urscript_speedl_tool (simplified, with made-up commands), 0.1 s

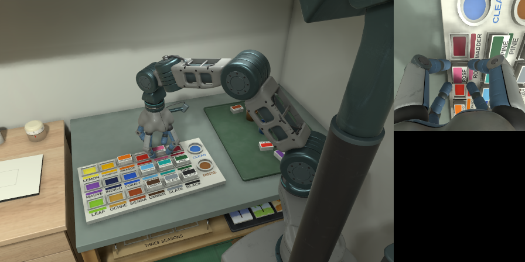R -127 729 844, 0 100 0, -40 0 -91, 54, tips 0 -37 157, 36 0 157, 0 37 157, -36 0 157. Base. Camera 774, 0 62 79, 100 0 0

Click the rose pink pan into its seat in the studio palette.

speedl(in_tool([-0.002, -0.001, -0.025, 0.00, 0.00, 0.00]), a=5)
rq_move(196)
set_thumb([0.000, 0.057, 0.000])
set_index([-0.057, 0.000, 0.000])
set_middle([0.000, -0.059, 0.000])
set_ring([0.057, 0.000, 0.000])
set_base([0.000, 0.000, 0.00])
